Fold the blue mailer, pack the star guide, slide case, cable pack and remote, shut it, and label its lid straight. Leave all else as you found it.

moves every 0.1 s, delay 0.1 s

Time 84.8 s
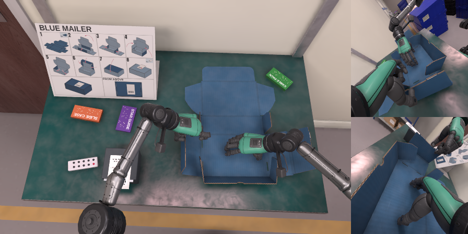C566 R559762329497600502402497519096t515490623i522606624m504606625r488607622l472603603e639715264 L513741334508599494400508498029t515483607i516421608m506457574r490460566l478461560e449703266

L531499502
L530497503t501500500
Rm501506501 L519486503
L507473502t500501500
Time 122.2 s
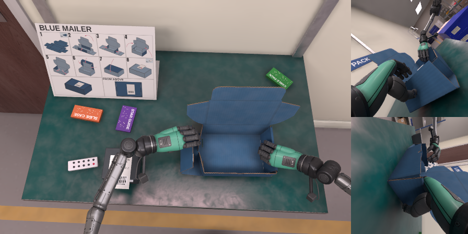C566 R582759331489578562401485501030t515524624i521569625m504569625r487570622l472572609e665708241 L510745331561574528423563501043t514482624i521423626m504425626r488424621l473422609e437713244

Ri500499500
R502504501 L501502501499500504500t501496500i500506499m500505499r500504500l500504500
R502507501 L502501500498501512500t501495500
R502510501 L502499500498501520500i500506500m500505500r500504500l500504500
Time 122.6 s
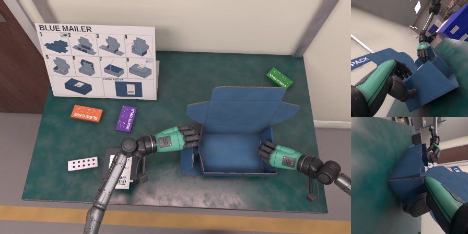C566 R582759331488577563401485501030t515524624i521569625m504569625r487570622l472572609e665708241 L510745331558577527420560500039t514481624i521427625m504427625r488426621l473424609e437713244

R503512501 L502499500498501524500t501499500i501500500m500499500r500503500l500504500e494476511
R503513501 L502499501498501524500t502496499i500501500m500501500r500506500l500506500
R503513501 L502500501497501524500t502494499i500502499
L502500501497501524500t502493499l500504500
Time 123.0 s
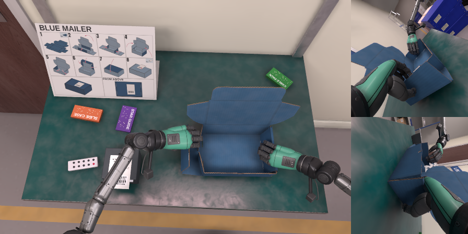C566 R582759331488578562401484501030t515524624i521569625m504569625r487570622l472572609e665708241 L510745331531592524405531501033t514478624i521430625m504429625r488432621l473429609e435705248

L501501501496500524500i500503500m500502500r500502500
L501500502496500520500t502496500i500502500l500502500
Ri500501500 L501500502498500512500t502496500i500502500m500502500r500502500
Lt502495500i500503500m500502500l500502500
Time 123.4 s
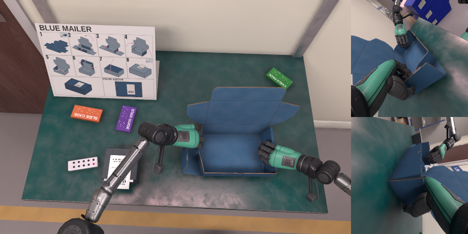C566 R582759331488578561401484501030t515524624i521569625m504569625r487570622l472572609e664708241 L508746331501598521400501501026t514473623i521433625m504431625r488434621l473433609e438700255

L500501501t502493499i500504500m500503500r500503500l500503500
Lt502492498i500504499m500503499
Lt502491498i500505499m500504499r500503500l500503500
Lt502492498i500505499m500504499r500503500l500503500
